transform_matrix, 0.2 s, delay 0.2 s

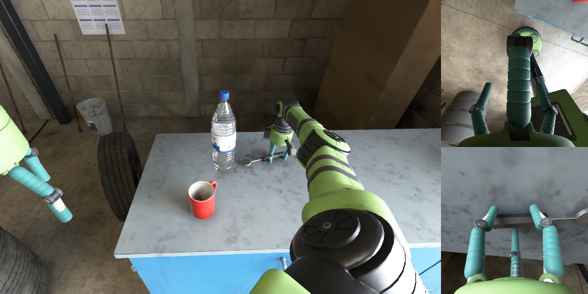R 384 -694 17, 4 -4 -100, 3 100 -4, 62. L 413 -8 340, 0 0 -100, 0 -100 0, 102. Camera 108 -63 587, 53 -57 -63, -73 -68 0
right matrix: -0.999 0.032 0.041 0.384 0.030 0.999 -0.044 -0.694 -0.042 -0.042 -0.998 0.017; gripper: 0.062
left matrix: 1.000 0.000 0.001 0.413 0.000 -1.000 0.000 -0.008 0.001 0.000 -1.000 0.340; gripper: 0.102

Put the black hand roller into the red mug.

right matrix: -0.999 0.032 0.041 0.384 0.031 0.999 -0.042 -0.694 -0.042 -0.041 -0.998 0.017; gripper: 0.027
left matrix: 1.000 0.000 0.000 0.413 0.000 -1.000 0.000 -0.008 0.000 0.000 -1.000 0.340
